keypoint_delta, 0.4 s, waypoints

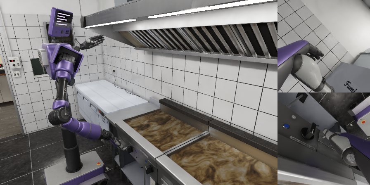R -157 1021 1611, 74 0 67, -19 96 22, 52, tips 98 182 130, 47 251 169, 7 268 178, -31 255 169, -70 215 149. L -545 51 2495, 94 -15 -31, -24 34 -91, 168, tips 26 19 216, 37 -182 218, 7 -183 219, -22 -184 213, -49 -181 180. Camera 1845, -1 32 95, 100 3 0

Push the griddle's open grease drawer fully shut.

R488498494501494491508484495t500500500i500500500m500500500r500487514 L501502501500498499500497498i500500500r500500500
